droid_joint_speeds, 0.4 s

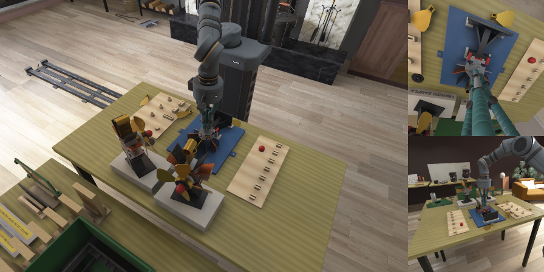R joints 8 -39 41 74 -22 77 128, 599 199 102, 0 0 -100, -87 50 0, 6. Torso joints 711. Base. Camera 1177 529 745, -59 -35 -73, -52 85 1

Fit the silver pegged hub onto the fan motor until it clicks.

[0.01, -0.01, 0.04, 0.02, 0.02, -0.07, 0.03, 1.00, 0.000, 0.000, 0.000, 0.000]
